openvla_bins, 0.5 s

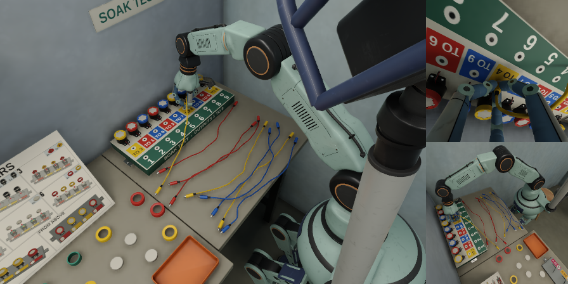R -107 -147 1086, -13 69 71, -63 50 -60, 4, tips 0 -8 145, 8 8 143, -9 5 143. Base. Camera 781, -3 -65 -76

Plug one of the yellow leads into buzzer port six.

128 125 124 129 128 128 40 128 128 128 128 128 128 128 128 128 128 128 128
